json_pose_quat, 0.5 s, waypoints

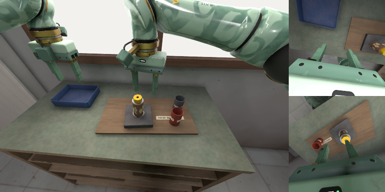R 515 36 198, -1 0 -100, 20 98 0, 52. L 534 316 214, -1 1 -100, 0 -100 -1, 66. Base. Head 6 41. Camera 229 9 413, 75 8 -66, 10 -99 0
{"right": {"position": [0.515, 0.036, 0.198], "rotation": [0.003, -0.100, -0.995, 0.002], "gripper": 0.052}, "left": {"position": [0.534, 0.316, 0.214], "rotation": [0.003, -1.000, 0.000, 0.003], "gripper": 0.066}, "base": [0.000, 0.000, 0.000], "head": [0.102, 0.714]}

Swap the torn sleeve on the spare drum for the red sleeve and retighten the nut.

{"right": {"position": [0.534, 0.062, 0.186], "rotation": [-0.003, -0.492, -0.871, 0.000]}, "left": {"position": [0.534, 0.315, 0.213], "rotation": [0.000, -1.000, -0.001, 0.000]}}
